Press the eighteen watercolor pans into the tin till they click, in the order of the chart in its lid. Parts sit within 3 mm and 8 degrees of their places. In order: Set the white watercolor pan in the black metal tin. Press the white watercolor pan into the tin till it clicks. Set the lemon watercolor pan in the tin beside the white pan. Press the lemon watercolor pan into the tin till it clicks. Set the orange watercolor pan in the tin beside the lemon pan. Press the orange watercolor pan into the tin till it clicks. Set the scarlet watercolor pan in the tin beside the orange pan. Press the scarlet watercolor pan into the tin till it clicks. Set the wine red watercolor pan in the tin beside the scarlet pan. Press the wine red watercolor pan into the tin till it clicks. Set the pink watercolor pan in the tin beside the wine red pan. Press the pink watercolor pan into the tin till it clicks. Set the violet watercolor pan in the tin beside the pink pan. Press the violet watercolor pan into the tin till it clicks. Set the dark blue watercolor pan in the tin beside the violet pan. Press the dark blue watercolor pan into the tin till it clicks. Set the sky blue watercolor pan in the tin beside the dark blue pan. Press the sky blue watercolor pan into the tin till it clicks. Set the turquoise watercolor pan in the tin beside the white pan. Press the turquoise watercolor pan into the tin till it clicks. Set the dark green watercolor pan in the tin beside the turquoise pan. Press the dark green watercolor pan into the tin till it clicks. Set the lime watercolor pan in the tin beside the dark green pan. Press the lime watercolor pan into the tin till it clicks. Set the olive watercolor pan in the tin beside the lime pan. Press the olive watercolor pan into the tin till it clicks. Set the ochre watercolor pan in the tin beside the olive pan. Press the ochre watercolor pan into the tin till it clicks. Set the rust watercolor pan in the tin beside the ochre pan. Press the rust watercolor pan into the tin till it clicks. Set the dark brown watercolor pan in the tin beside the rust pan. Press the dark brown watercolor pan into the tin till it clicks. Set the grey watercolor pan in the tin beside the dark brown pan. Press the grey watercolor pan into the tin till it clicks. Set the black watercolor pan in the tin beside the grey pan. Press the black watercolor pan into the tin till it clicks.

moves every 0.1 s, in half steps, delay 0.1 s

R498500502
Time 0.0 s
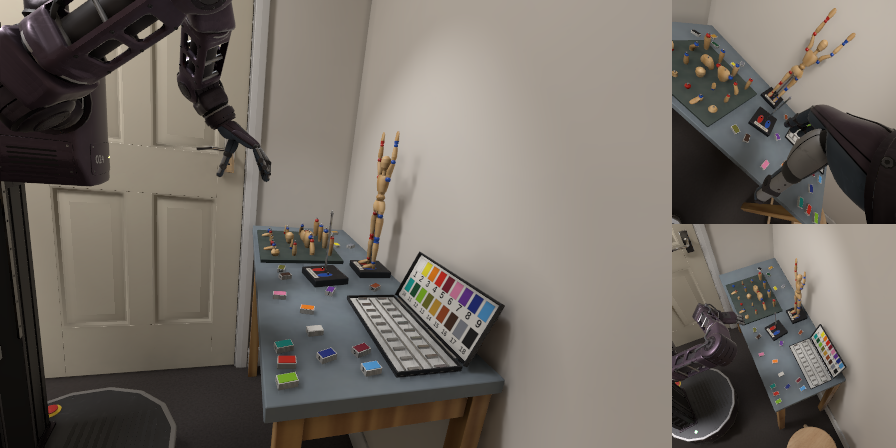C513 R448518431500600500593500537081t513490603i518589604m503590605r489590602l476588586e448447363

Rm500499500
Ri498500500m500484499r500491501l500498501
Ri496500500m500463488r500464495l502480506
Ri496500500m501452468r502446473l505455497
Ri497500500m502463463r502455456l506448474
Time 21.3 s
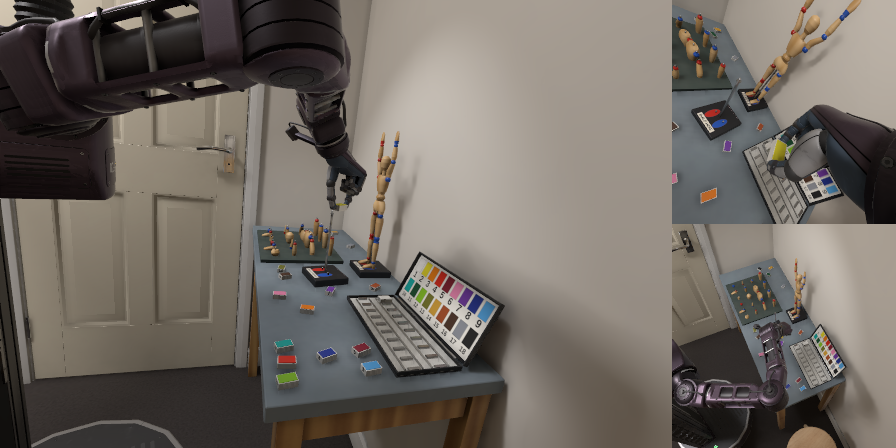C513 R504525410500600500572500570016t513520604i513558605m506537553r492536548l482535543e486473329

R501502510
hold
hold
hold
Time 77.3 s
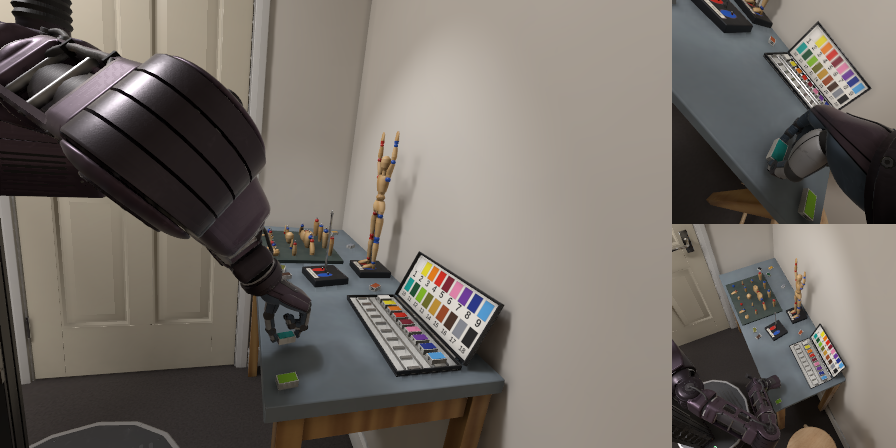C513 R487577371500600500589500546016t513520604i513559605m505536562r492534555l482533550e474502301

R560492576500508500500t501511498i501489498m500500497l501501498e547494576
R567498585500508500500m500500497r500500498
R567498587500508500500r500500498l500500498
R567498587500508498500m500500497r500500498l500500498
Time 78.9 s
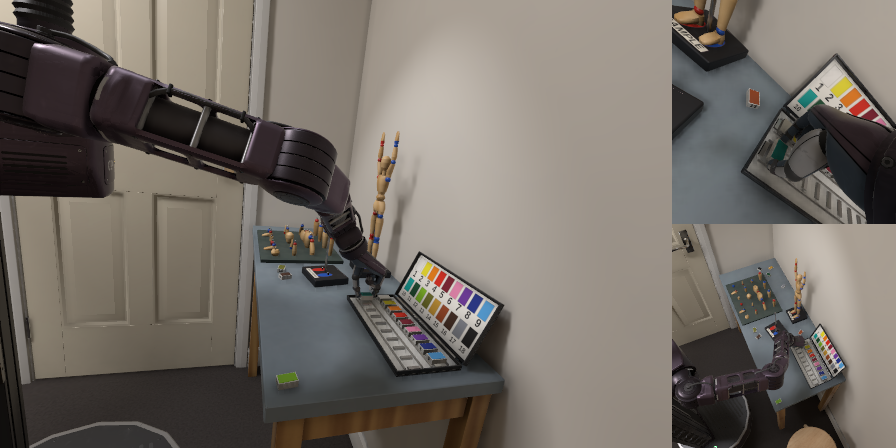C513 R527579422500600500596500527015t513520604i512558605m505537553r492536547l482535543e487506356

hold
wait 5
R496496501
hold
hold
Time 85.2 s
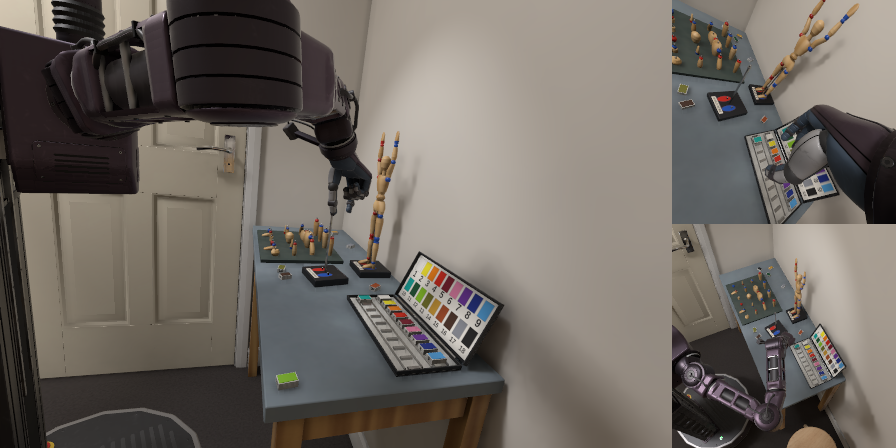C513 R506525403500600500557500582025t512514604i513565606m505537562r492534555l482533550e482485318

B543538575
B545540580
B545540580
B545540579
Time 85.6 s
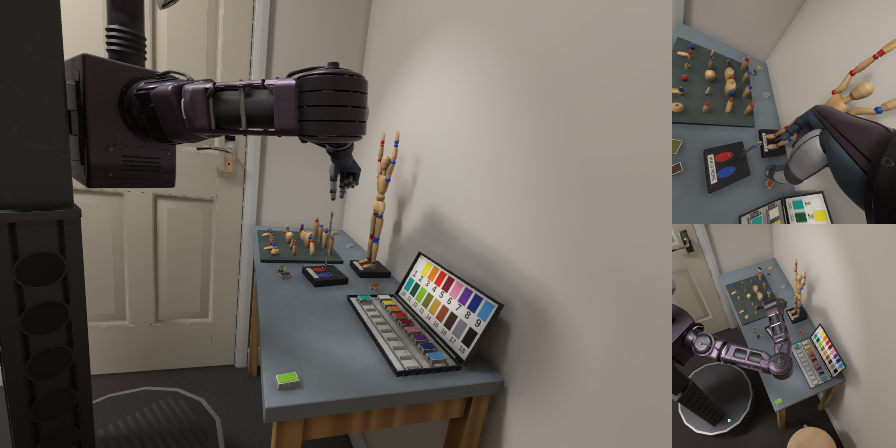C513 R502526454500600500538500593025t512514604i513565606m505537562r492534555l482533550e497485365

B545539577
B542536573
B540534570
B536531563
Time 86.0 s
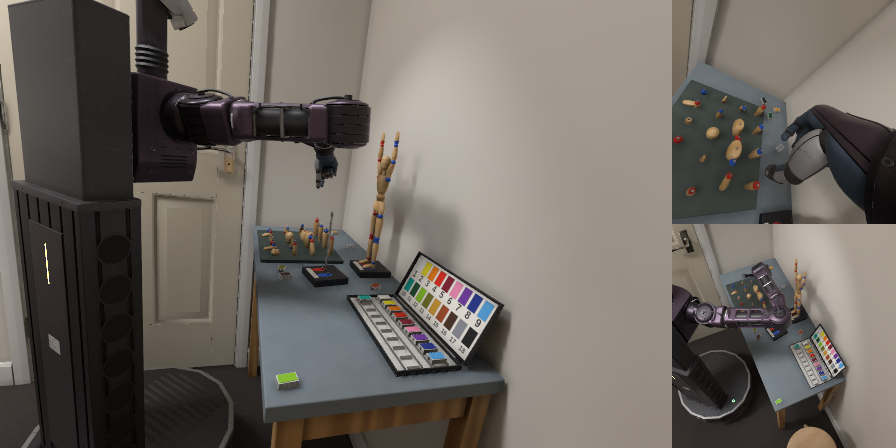C513 R487526504500600500516500599025t512514604i513565606m505537562r492534555l482533550e503485416

B531526553
R497498496 B525521542
B518515532
B512510521
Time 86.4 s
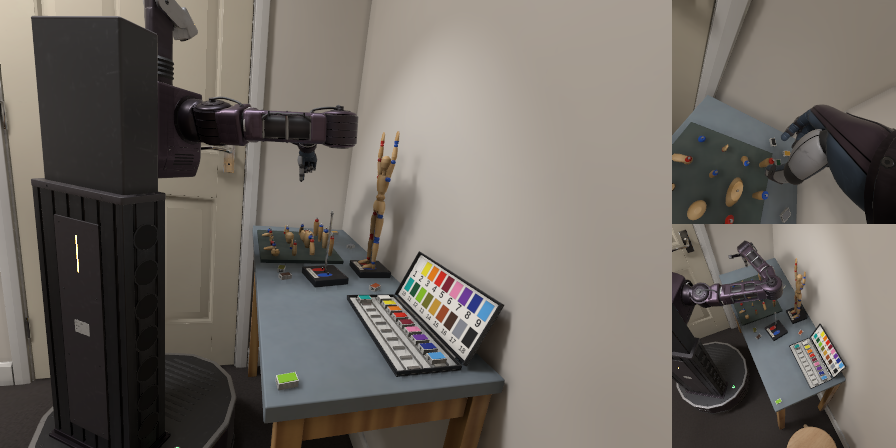C513 R470526537500600500500500600025t512514604i513565606m505537562r492534555l482533550e499485453

B506504510
hold
hold
hold
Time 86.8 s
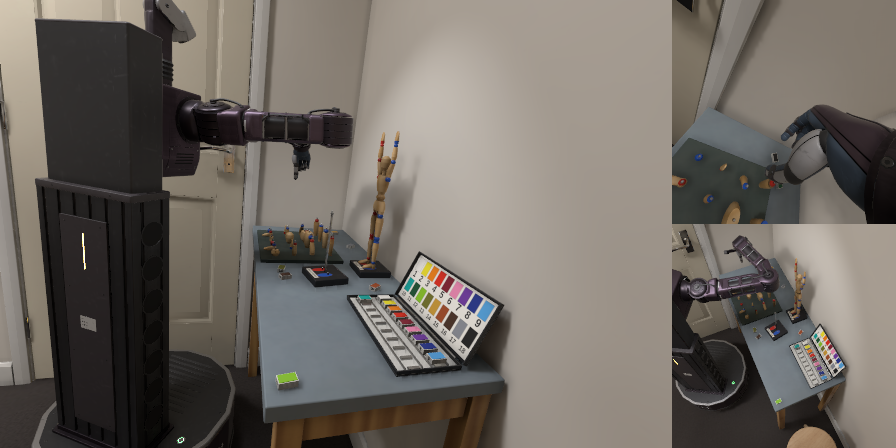C513 R465526545500600500496500600025t512514604i513565606m505537562r492534555l482533550e497485461

hold
hold
hold
hold
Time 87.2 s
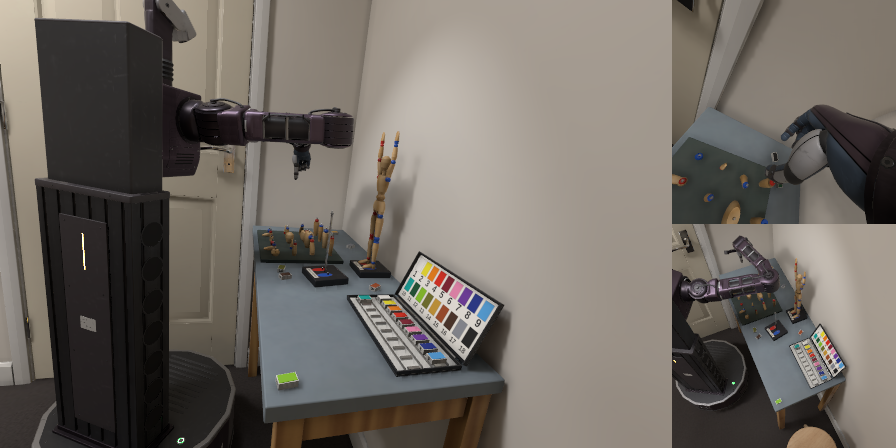C513 R465526544500600500496500600025t512514604i513565606m505537562r492534555l482533550e497485461

R513514506500494500500
R530532514500488500500
R552554525500480500500
R565568531500474500500
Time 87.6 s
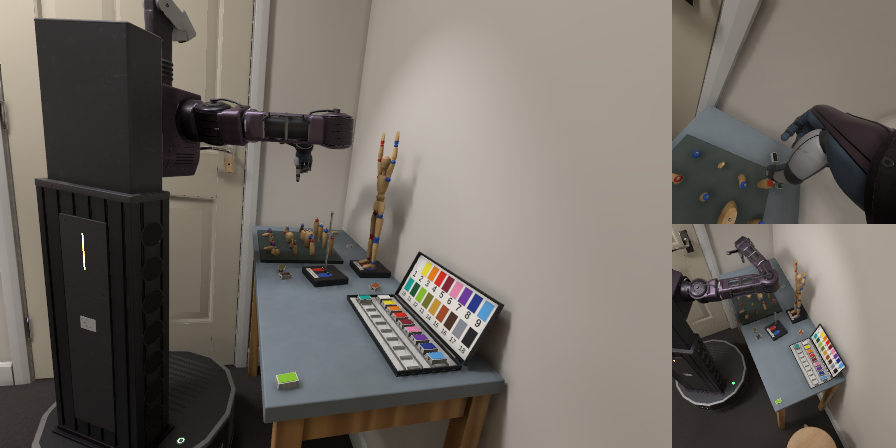C513 R468528546500600500492500600025t512514604i513565606m505537562r492534555l482533550e497486461

R572578534500470500500
R574580534502470498500
R572580534502470498500
R569582532502472498500
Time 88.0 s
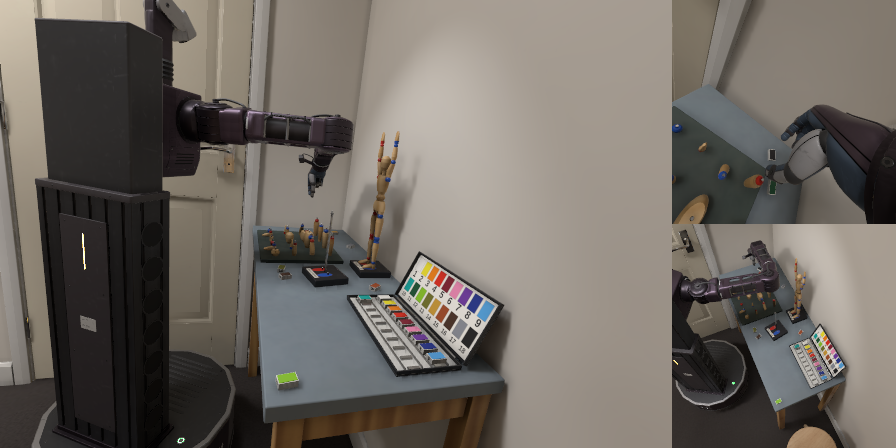C513 R482543552499600500473500596025t512514604i513565606m505537562r492534555l482533550e497489466

R563586527500472498500
R556588522502474498500
R549592517502476498500
R542590514502478498500
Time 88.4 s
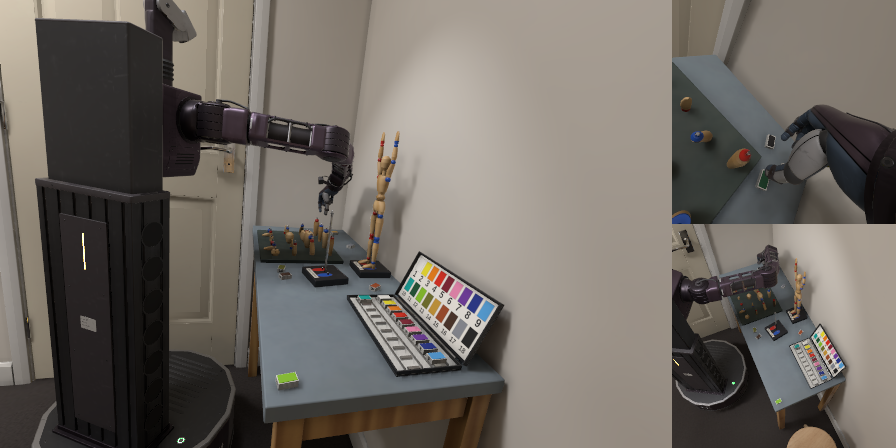C513 R495561558499600499455500589025t512514604i513565606m505537562r492534555l482533550e496495477

R532572510500482498500
R519550505500488498500e482534541
R510532503502494498500e488520526
R504524499
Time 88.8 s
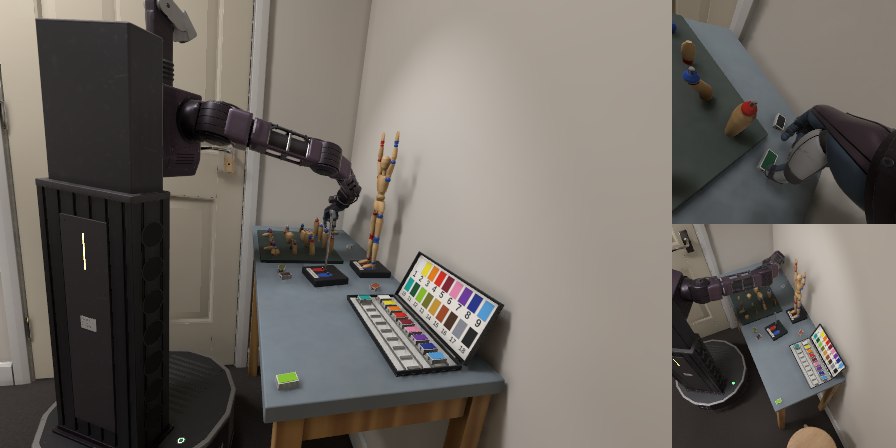C513 R501576561499600500444500583025t512514604i513565606m505537562r492534555l482533550e492505488

R500514498
R498504498500500500500
hold
hold
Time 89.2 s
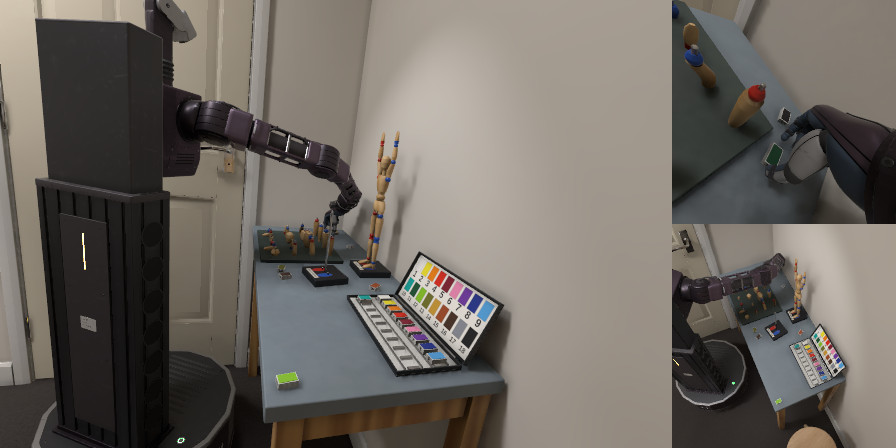C513 R502579561500600500444500583025t512514604i513565606m505537562r492534555l482533550e491507489

hold
hold
hold
R498496498
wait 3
R500510498t500505500i500494500
R502520498
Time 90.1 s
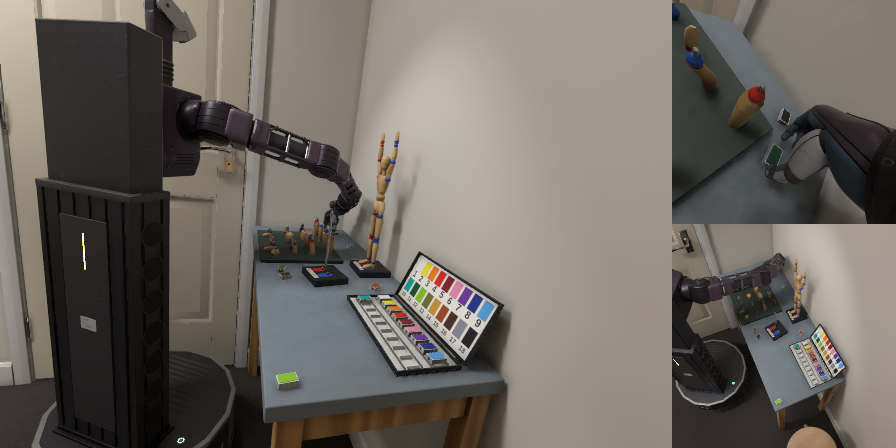C513 R502579561500600500443500583025t512514604i513565606m505537562r492534555l482533550e491507489

R502520498i500494500
R502510500t500504500i500494500
Rt500504500i500494500
R498496498t500499500i500498500
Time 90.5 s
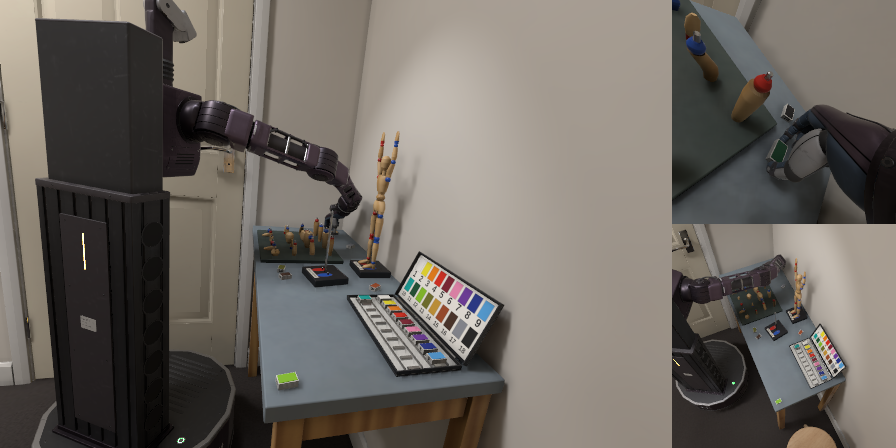C513 R503582561500600500444500583018t512518604i513559606m505537562r492534555l482533550e490509491

R498482498t501504499i501494498m500500499l500500499
R496468499t501509498i501490497m500500497r500500498l500500498
R490458499500506500500t501514497i501488496l501500498
R482454501500512500500i501489497m500500497r500500498l501500498
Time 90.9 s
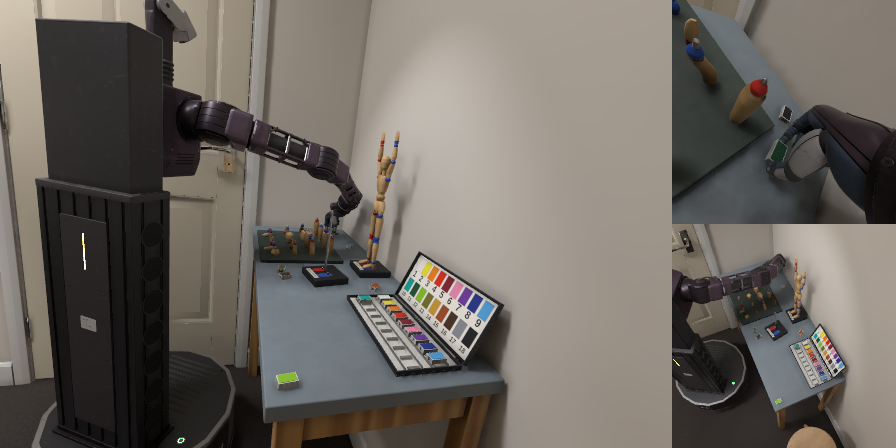C513 R503579561500600500444500583016t513518604i513557605m505537561r492534555l482533549e490508489

R470436502500522500500i502489497m500500497r500500498l501501498
R458416502500530500500r500500498e521432452
R448406502500534500500m500500497r500500498l500500498
R443408500500536500500
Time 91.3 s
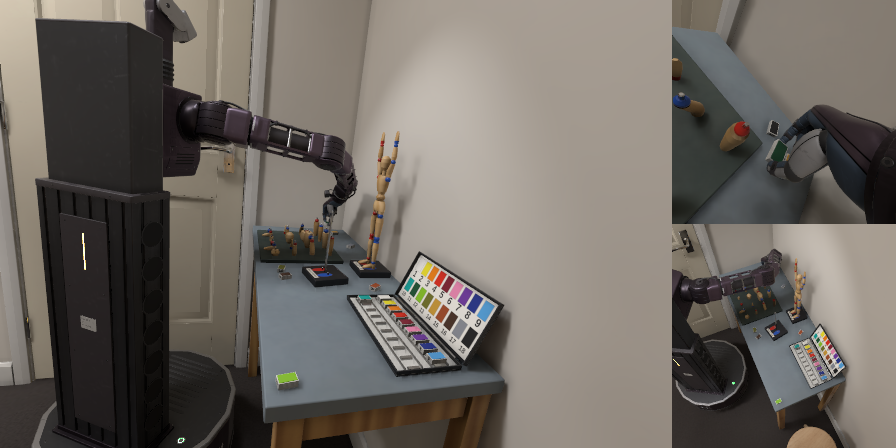C513 R498567561500600500455500589016t512519604i513556605m505537558r492534552l483533547e494498482

R441418498500536502500m500500498r500500498l500500498
R439422499500538502500m500500498r500500498
R439426497498538502500
R437428497498538500500m500500498r500500498l500501498
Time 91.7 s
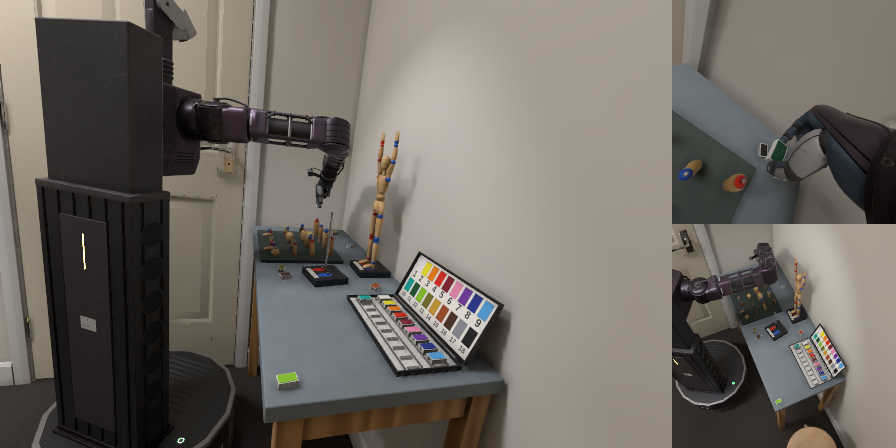C513 R487551561500600500478500598016t512519604i513556605m505537555r492534550l482533545e496488475

R439430497500538500500
R441430498500538500500
R443430500500538502500m500501499r499501499l500501499
R445436500500536502500e490466526
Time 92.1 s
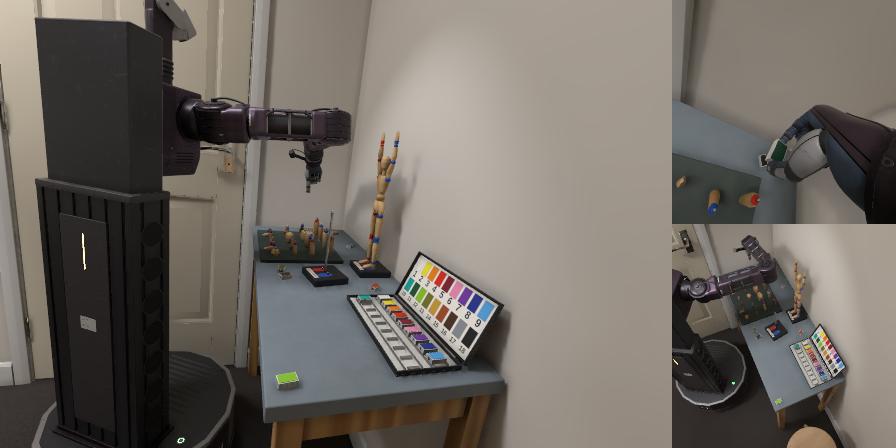C513 R475536560501600500504500600016t512519604i513556605m505537553r492534548l482534543e496483474

R456450500500528500500
R469466498500520500500
R486484500r500501499
hold
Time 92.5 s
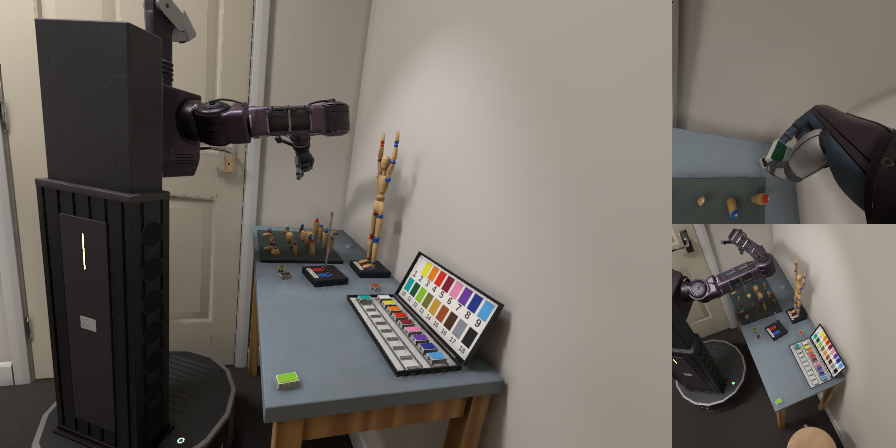C513 R466526560500600500524500597016t512519604i513556605m505538553r491535548l482535543e495477478

hold
hold
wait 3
R496500499
hold
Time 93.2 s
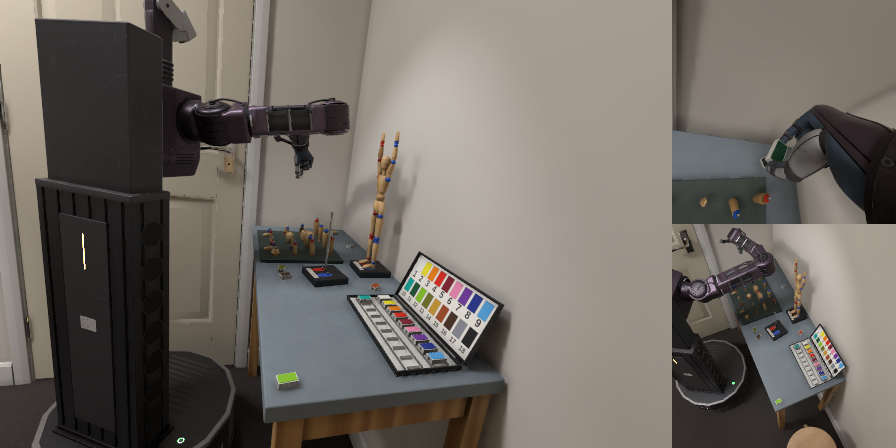C513 R466526560500600500525500597016t512519604i513556605m505538553r491536547l482535543e494477478

hold
R498500500
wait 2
B499500495
B497499487
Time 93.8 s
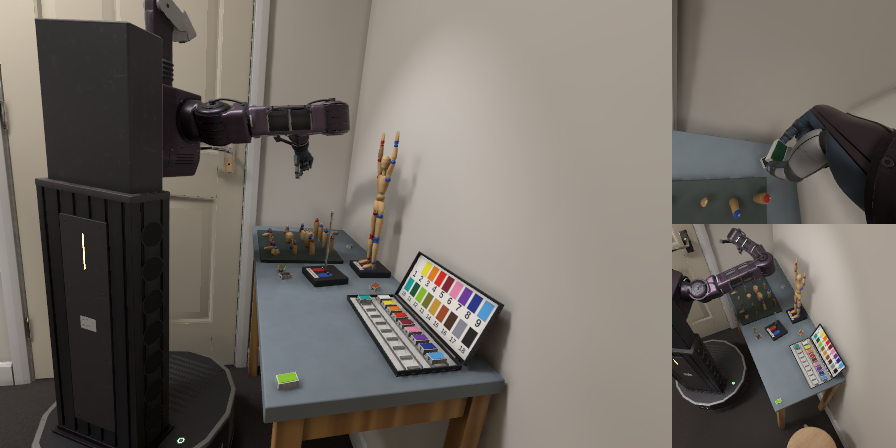C513 R466526560500600500525500597016t512519604i513556605m505538553r491536547l482535543e494477478

B495499477
B493499468
B492498458
Rt502513497 B490498449
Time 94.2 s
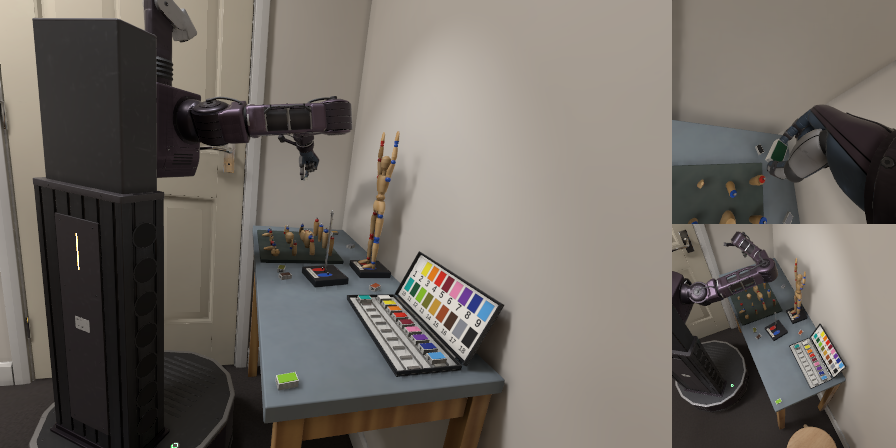C513 R473526551500600500532500595016t512519604i513556605m505538553r491536547l482535543e495477469

B489498442
B487498436
B486497431
B484497425
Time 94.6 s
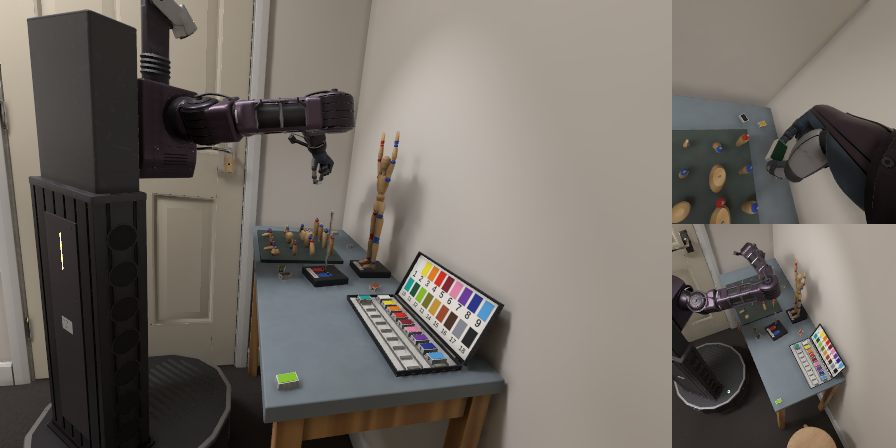C513 R488526527500600500548500588016t513519604i513557605m505538553r491536547l482535543e496477445

B484498421
B483498419
B483497417
B483497416
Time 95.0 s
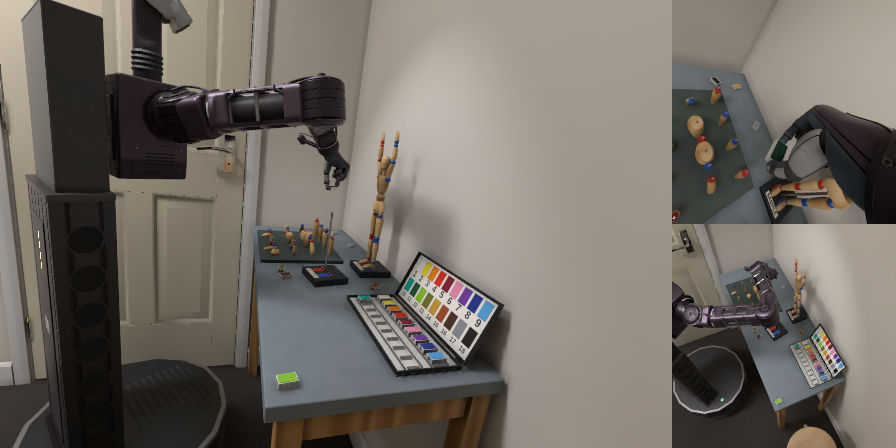C513 R501526493500600500567500574016t513519604i513557605m505538553r491536547l482535543e489477412

B483498417
B483498418
B485497422
B486497427
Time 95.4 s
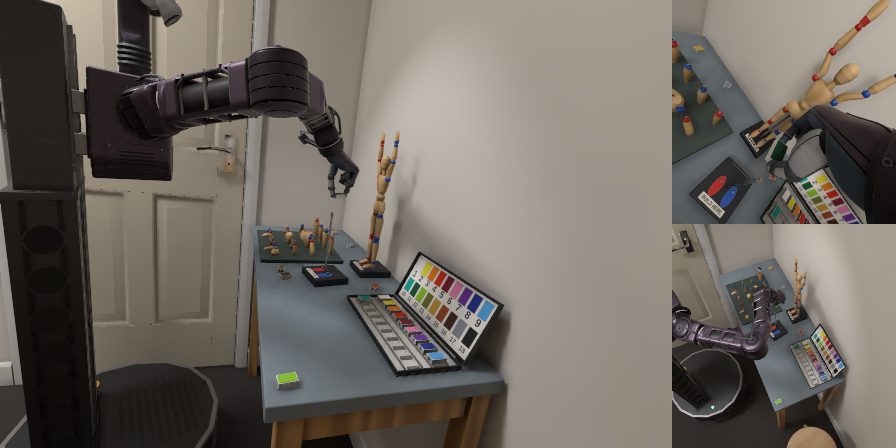C513 R505526454500600500583500556016t513519604i513557605m505538553r491536547l482535543e474477378

B486498431
B487498438
B489498445
B491498453
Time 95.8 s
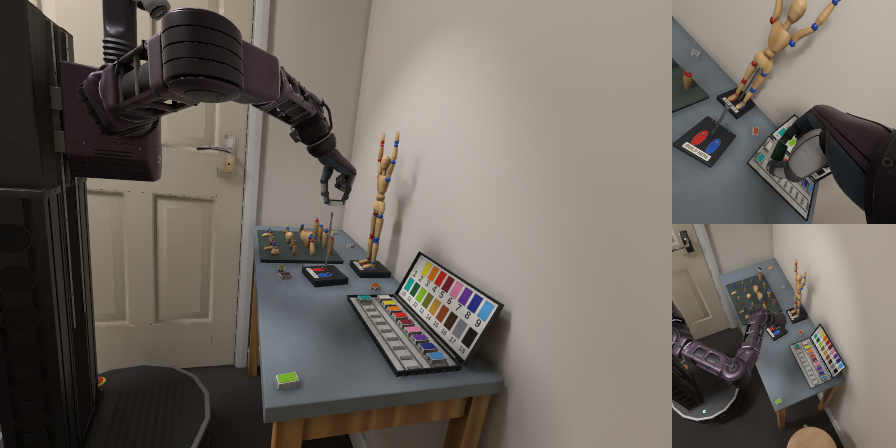C513 R502526423500600500592500538016t513519604i513557605m505538553r491536547l482535543e456477354

B492499461
B494499471
B496499480
B498499489
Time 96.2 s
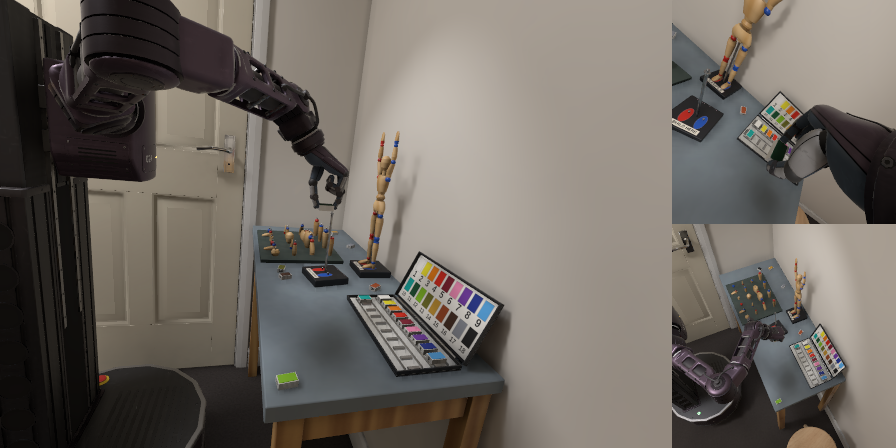C513 R497526407500600500596500528016t513519604i513557605m505538553r491536547l482535543e443477342

hold
hold
hold
hold
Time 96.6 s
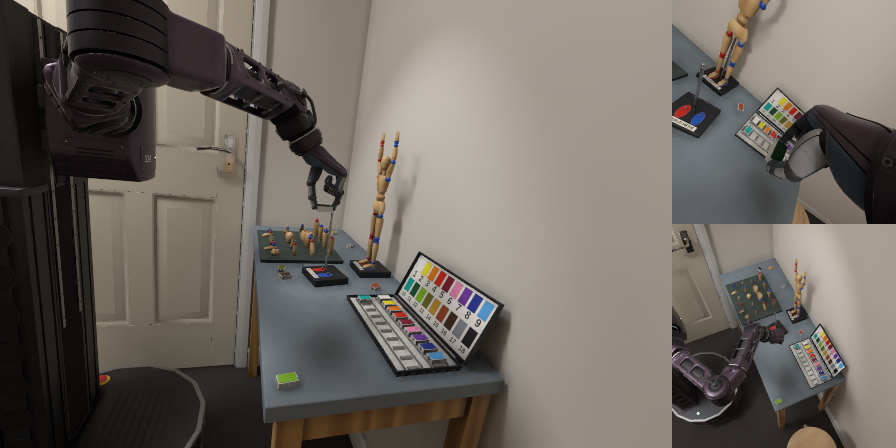C513 R497526406500600500596500527016t513519604i513557605m505538553r491536547l482535543e441477340

hold
R511518505
R526542510
R545572516
R555590520
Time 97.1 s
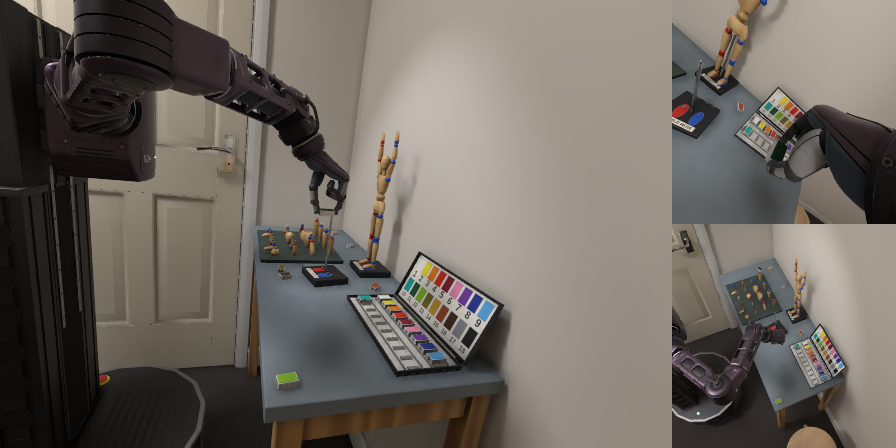C513 R499529406500600500596500527016t513519604i513557605m505538553r491536547l482535543e443478341

R562600521
R564602521e548536554
R564602521e545538556
R564604521e546548564
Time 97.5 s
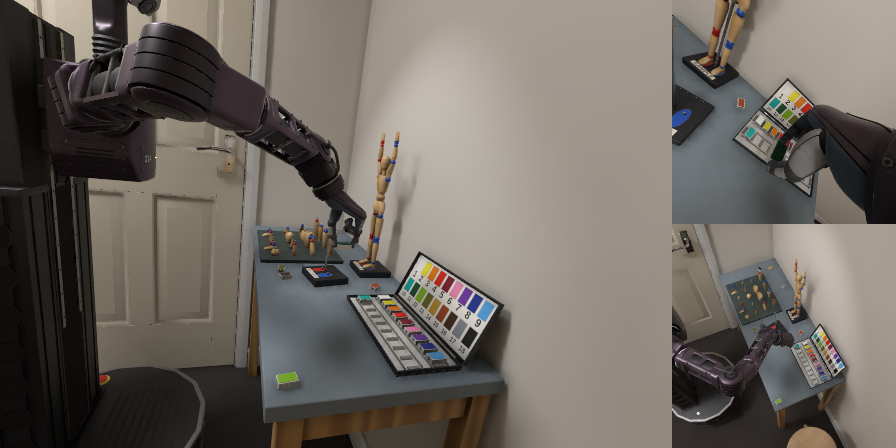C513 R511548410499600500596501527016t513519604i513557605m505538553r491536547l482535543e452484350

R562602521
R560598522
R549578517
R536558513
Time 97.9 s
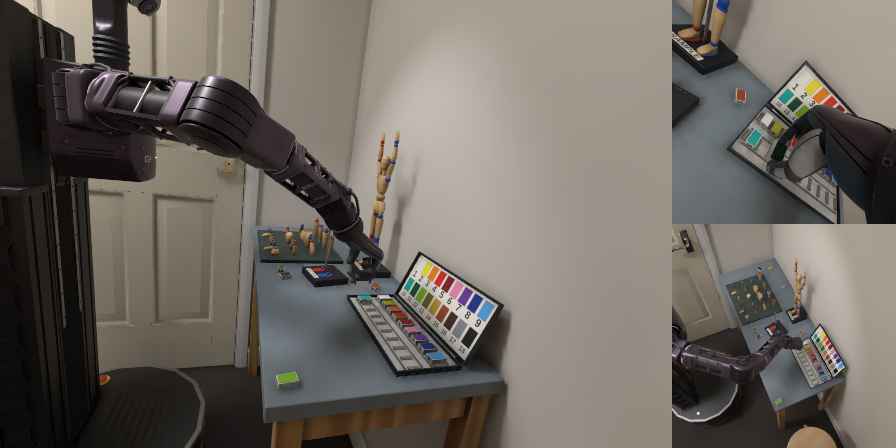C513 R524569414499600500596501527016t513519604i513557605m505538553r491536547l482535543e460494364

R519538507
R505526503
R498514500t500513497
hold
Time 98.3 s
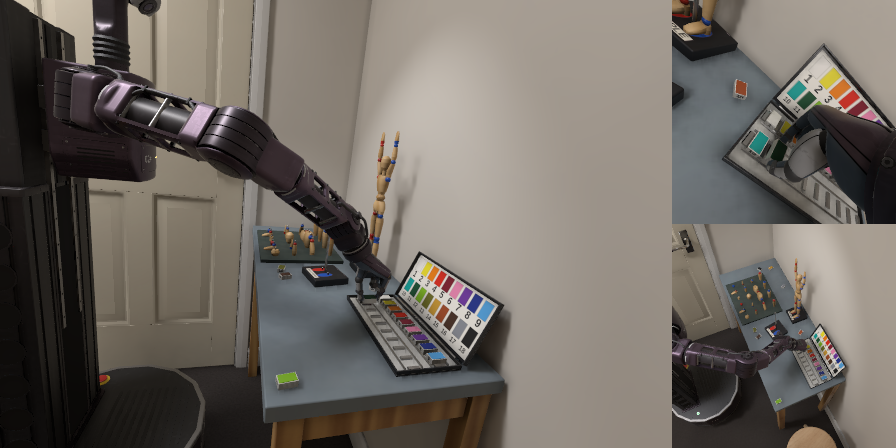C513 R529578416500600500596500527016t513519604i513557605m505538553r491536547l482535543e462501371

hold
hold
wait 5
R500498500
hold
